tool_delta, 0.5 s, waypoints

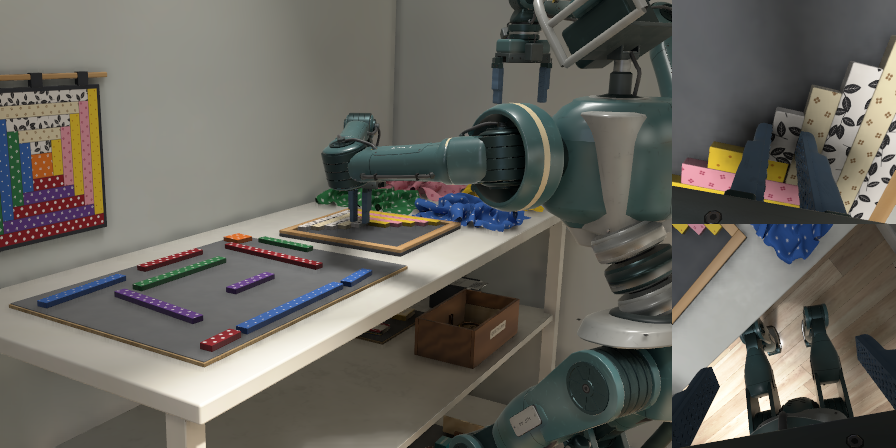R 395 107 1693, 0 100 0, 89 0 45, 110. L 59 389 1762, 1 100 0, -85 1 53, 21. Base. Camera 419, 0 22 97, 100 -1 0

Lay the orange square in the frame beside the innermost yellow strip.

R500500500 L501500487500500500531 B500500500
